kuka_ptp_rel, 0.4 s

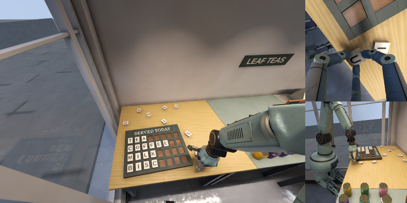R joints 5 7 139 2 22 38, 287 -25 48, 1 0 -100, 72 -70 1, 31, tips 0 -23 146, 19 11 146, -21 13 146. Torso joints 173. Base. Camera 62 220 671, 74 9 -66, 12 -99 0

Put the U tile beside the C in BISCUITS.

PTP_REL {A1 -14.48, A2 -4.20, A3 -0.51, A4 -6.36, A5 4.94, A6 19.90}
GRIP(15.8)
SET_thumb({thumb_x 0.0, thumb_y 1.6, thumb_z -0.8})
